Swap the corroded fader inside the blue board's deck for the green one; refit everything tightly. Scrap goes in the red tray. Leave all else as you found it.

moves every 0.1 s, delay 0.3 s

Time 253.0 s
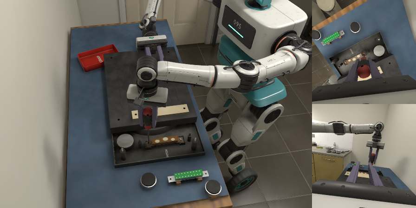C548 R501699478517505402401500483032e509673613 L492717421500600500400500493033e566660424

L499504499500441500500
L499504499500445500500
L499504499500465500500
L500504499
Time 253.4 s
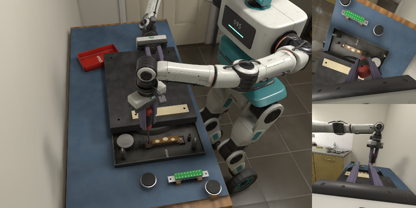C548 R501699478517505402401500483032e509673613 L492717420500600500441500420033e566660424

hold
hold
L499500499
L499496500500503500500
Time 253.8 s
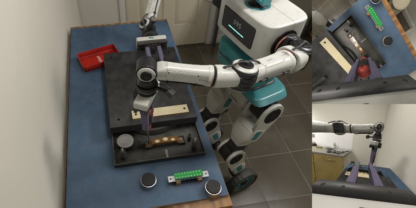C548 R501699478517505402401500483032e509673613 L492717420500600500468500405033e566659424

L500496500500524500500
L500497501500547501500
L500499501500558500500
L500500500500559500500
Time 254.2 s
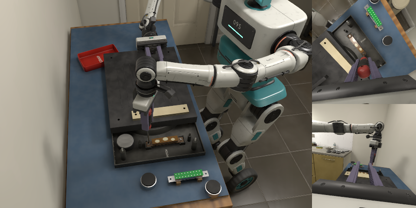C548 R501699478517505402401500483032e509673613 L492716420500600500454500411033e566659424

L500500501500559500500
L501499500500560501500
L501499500500560500500
L501500500500559500500
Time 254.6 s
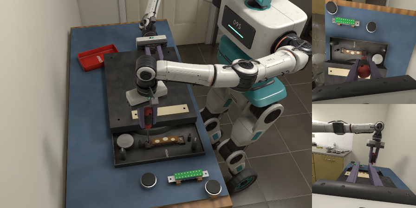C548 R501699478517505402401500483032e509673613 L492716421500600500402500478033e566659424

L500500501500559500500
L500500500500560500500
L501500500500560500500
L501500500500560500500
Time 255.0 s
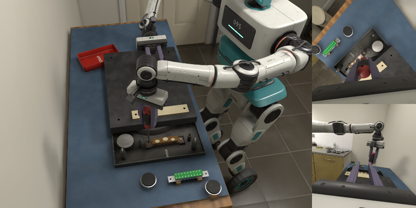C548 R501699478517505402401500483032e509673613 L492716421500600500422500562033e566660423

L501500499500560500500
L500500499500559500500
L500500499500559500500
L500500499500560500500
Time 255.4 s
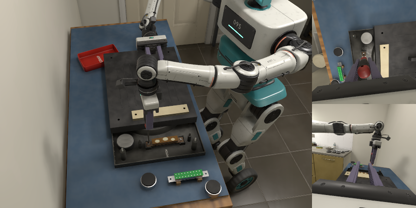C548 R501699478517505402401500483032e509673613 L492716421500600500500500600033e566660423

L500500499500560500500
L500499499500559500500
L500499499500559500500
L500500500500560499500
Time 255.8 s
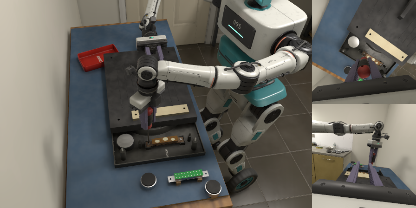C548 R501699478517505402401500483032e509673613 L492716420500600500578500563033e567660423

L500500500500560499500
L499501500500556500500
L499504500500535500500
L500507500500508500500
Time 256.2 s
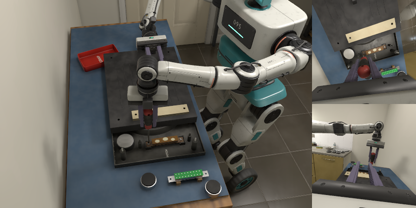C548 R501699478517505402401500483032e509673613 L492716420500600500598500479033e566661423

L500505500500477500500
L501504500500453500500
L501504500500442500500
L501504500500440500500
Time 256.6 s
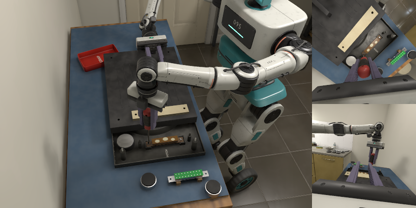C548 R501699478517505402401500483032e509673613 L492717420500600500593500463033e566661423

L500504500501439500500
L500504500501439500500
L500504501500439500500
L500504501500439500500
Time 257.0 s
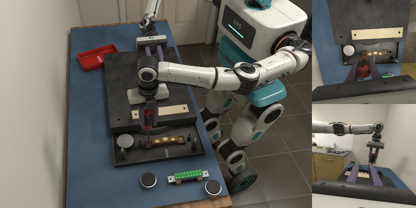C548 R501699478517505402401500483032e509673613 L492717420500600500588500547033e567661422

L499504501501439500500
L499504501501439500500
L499504501500439500500
L499504501500440500500
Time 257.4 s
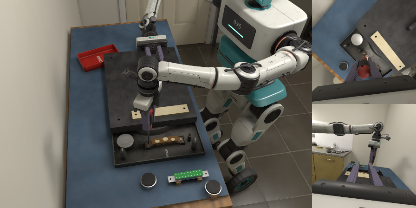C548 R501699478517505402401500483032e509673613 L492717420500600500518500598033e567661422

L499504500501440500500
L499504500501439500500
L498504500500439500500
L498504500500439500500
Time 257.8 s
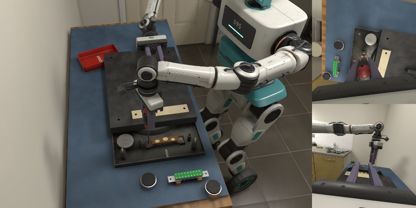C548 R501699478517505402401500483032e509673613 L492717421500600500435500576033e566661423

L499504500500439500500
L499504500500439500500e501497500
L499504499500439500500
L499504499500439500500
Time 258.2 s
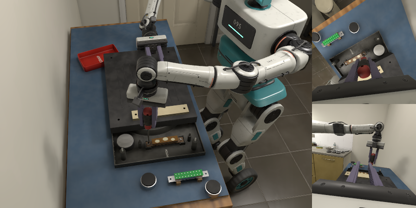C548 R501699478517505402401500483032e509673613 L492717421500600500400500497033e566661423

L499504499500439500500
L499503499500443500500
L499500499500464500500
L499496500500491500500
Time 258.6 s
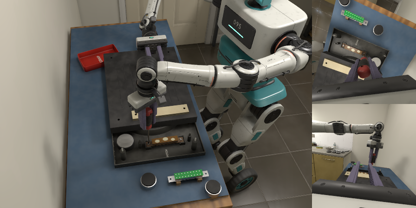C548 R501699478517505402401500483032e509673613 L492717420500600500440500420033e566660424

L500496500500522500500
L500497501500546500500
L500499501500557500500
L500500501500559501500
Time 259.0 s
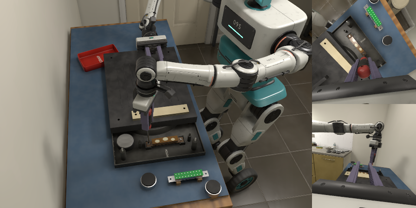C548 R501699478517505402401500483032e509673613 L492716420500600500453500412033e566659424

L500500501500560501500
L501500500500560500500
L501500500500559500500
L500500500500559500500
